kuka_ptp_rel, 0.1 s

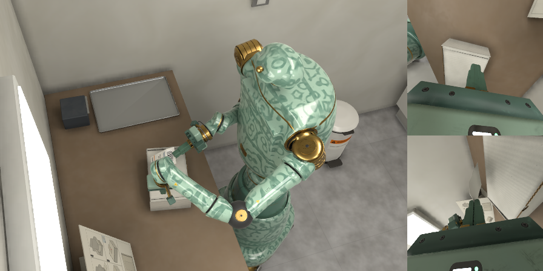R joints -6 2 -37 133 -13 -64 -43, 420 -48 171, 93 20 -31, -33 7 -94, 0. L joints 72 21 -60 82 117 -125 -6, 520 92 176, -4 -17 -99, 97 -23 1, 0. Torso joints 382. Base. Camera 762 897 1705, -25 -53 -81, -93 36 5

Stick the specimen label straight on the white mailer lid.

R: PTP_REL {A1 -0.08, A2 -0.12, A3 -0.16, A4 0.14, A5 -0.12, A6 -0.17, A7 -0.04}
R: GRIP(0.3)
L: PTP_REL {A1 -0.04, A2 -0.04, A3 0.03, A4 -0.08, A5 -0.08, A6 0.04, A7 -0.08}
